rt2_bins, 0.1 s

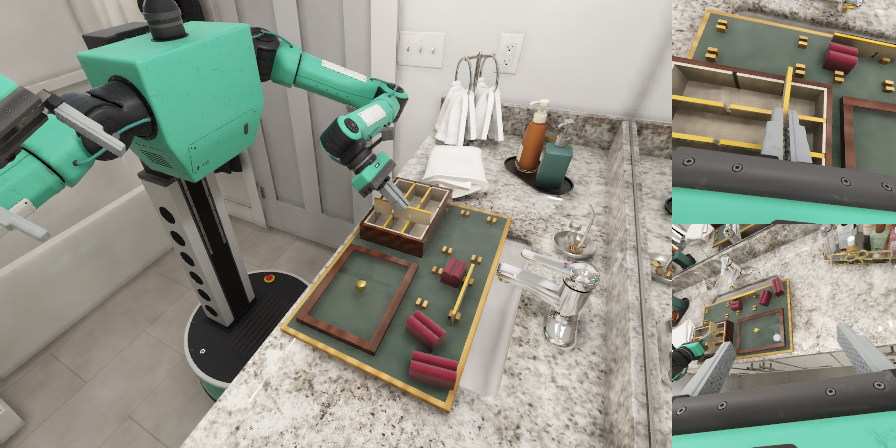R 403 -437 404, 71 27 -65, 9 -95 -31, 110. L 586 69 95, 74 0 -67, 0 -100 0, 4. Base. Camera 822 -574 599, -43 65 -63, 86 50 -7

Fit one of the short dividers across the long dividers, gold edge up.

0 128 128 128 128 128 128 0 128 128 126 128 128 128 255 128 128 128
